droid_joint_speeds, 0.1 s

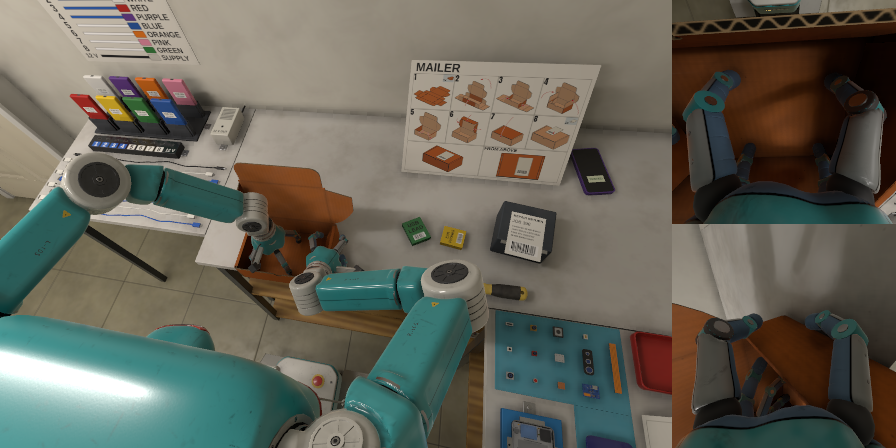R joints 58 35 -95 111 2 -80 -28, 457 -121 806, 77 4 -64, -48 69 -54, 62, tips 0 -39 123, 38 0 123, 0 36 123, -39 0 123. L joints 94 10 -123 74 110 -43 25, 436 27 774, 0 0 -100, -68 74 0, 110, tips 0 61 123, 64 0 123, 0 -62 123, -63 0 123. Torso joints 470. Base. Camera 93 -316 1653, 44 20 -87, 20 -97 -13

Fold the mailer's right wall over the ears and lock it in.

[0.00, -0.02, 0.00, 0.00, 0.01, -0.02, 0.00, 0.51, 0.000, 0.000, 0.000, 0.000, 0.000, 0.000, 0.000, 0.013, 0.005, 0.000, 0.000, 0.000, 0.00, 0.00, 0.00, 0.00, 0.00, 0.00, 0.00, 0.25, 0.000, 0.000, 0.000, 0.000, 0.000, 0.000, 0.000, 0.000, 0.000, 0.000, 0.000, 0.000, -0.001, 0.000, 0.000, 0.00]
